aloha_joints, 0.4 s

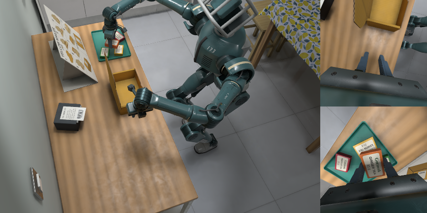R joints 105 49 -105 78 -81 88 -121, 539 -330 889, 2 0 -100, 52 86 0, 51. L joints 101 41 -83 69 -75 97 -60, 561 242 981, 3 -26 -97, -100 1 -4, 30. Torso joints 273. Base. Camera 770 920 2120, -24 -50 -83, -94 34 6
[1.765, 0.713, -1.455, 1.200, -1.308, 1.691, -1.039, 0.27, 1.833, 0.858, -1.825, 1.367, -1.405, 1.540, -2.115, 0.46, 0.273, 0.000, 0.000, 0.000]

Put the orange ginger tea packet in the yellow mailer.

[1.766, 0.713, -1.455, 1.200, -1.308, 1.691, -1.039, 0.27, 1.884, 0.745, -1.808, 1.516, -1.347, 1.555, -1.980, 0.42, 0.273, 0.000, 0.000, 0.000]
